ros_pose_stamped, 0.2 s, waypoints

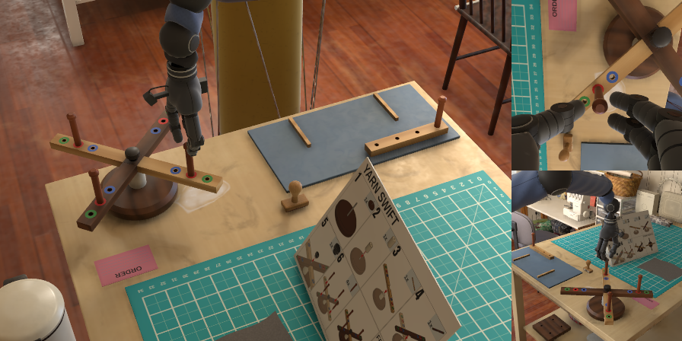R 887 -303 1119, -1 -2 -100, -97 -24 1, 30, tips 0 -26 176, 15 26 178, -15 26 178. Base. Camera 2104 -316 2163, -72 9 -69, 15 99 -2
pose: {position: {x: 0.8871, y: -0.3029, z: 1.1191}, orientation: {x: 0.788, y: -0.616, z: 0.002, w: 0.009}}
gripper: {position: 0.0295}
thumb: {thumb_x: 0.0000, thumb_y: -0.0264, thumb_z: 0.1761}
index: {index_x: 0.0152, index_y: 0.0256, index_z: 0.1780}
middle: {middle_x: -0.0152, middle_y: 0.0257, middle_z: 0.1776}
base: {forward: 0.0000, left: 0.0000, turn_left: 0.000}

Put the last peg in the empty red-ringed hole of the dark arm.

pose: {position: {x: 0.8846, y: -0.2928, z: 1.1375}, orientation: {x: 0.788, y: -0.616, z: 0.002, w: 0.009}}
thumb: {thumb_x: 0.0000, thumb_y: -0.0258, thumb_z: 0.1760}
index: {index_x: 0.0152, index_y: 0.0254, index_z: 0.1780}
middle: {middle_x: -0.0152, middle_y: 0.0255, middle_z: 0.1776}
